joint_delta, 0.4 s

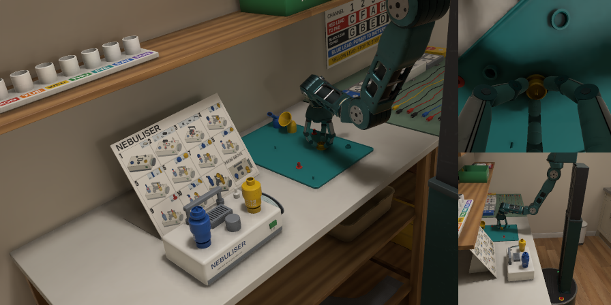R joints 5 20 76 -32 -71 -126, 532 -96 29, 0 0 -100, -57 82 0, 25, tips 0 -18 154, 20 11 153, -19 11 153. Torso joints 761. Base. Camera -641 886 827, 78 -41 -47, -52 -84 -13

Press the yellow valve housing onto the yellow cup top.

R499498529504476486482t500517491i480488488m521488487 B500500500
